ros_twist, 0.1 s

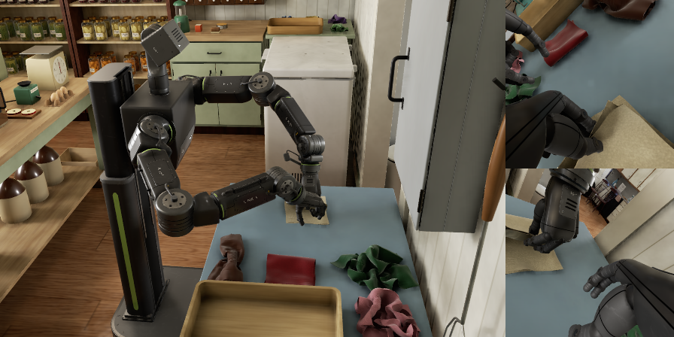R 552 -244 852, 7 5 -100, 81 59 9, 44, tips 12 11 104, 20 67 105, 5 67 105, -8 34 56, -18 33 49. L 534 -98 807, -2 28 -96, -4 96 28, 0, tips 12 -31 106, 20 -43 106, 5 -44 106, -9 -36 47, -18 -35 43. Base. Camera 561 -1469 1675, -13 87 -47, 99 13 -3

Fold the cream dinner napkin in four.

right_twist: {linear: {x: 0.000, y: 0.000, z: 0.000}, angular: {x: 0.00, y: 0.00, z: 0.00}}
right_gripper: {position: 0.044}
right_thumb: {thumb_x: 0.000, thumb_y: 0.000, thumb_z: 0.000}
right_index: {index_x: 0.000, index_y: 0.000, index_z: 0.000}
right_middle: {middle_x: 0.000, middle_y: 0.000, middle_z: 0.000}
right_ring: {ring_x: 0.000, ring_y: 0.000, ring_z: 0.000}
right_little: {little_x: 0.000, little_y: 0.000, little_z: 0.000}
left_twist: {linear: {x: 0.003, y: -0.029, z: -0.043}, angular: {x: 0.27, y: 0.01, z: 0.04}}
left_gripper: {position: 0.000}
left_thumb: {thumb_x: 0.000, thumb_y: 0.000, thumb_z: 0.000}
left_index: {index_x: 0.000, index_y: 0.000, index_z: 0.000}
left_middle: {middle_x: 0.000, middle_y: 0.000, middle_z: 0.000}
left_ring: {ring_x: 0.000, ring_y: 0.000, ring_z: 0.000}
left_little: {little_x: 0.000, little_y: 0.000, little_z: 0.000}
cmd_vel: {linear: {x: 0.000, y: 0.000}, angular: {z: 0.00}}
